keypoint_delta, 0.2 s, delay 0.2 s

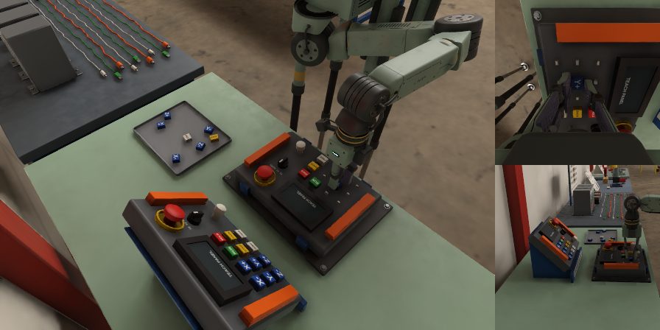R 196 634 474, 0 100 0, -76 0 -65, 24. Base. Camera 716, -3 77 63, 100 3 0

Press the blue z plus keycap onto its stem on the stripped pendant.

R466476523503500501494500498 B500500500
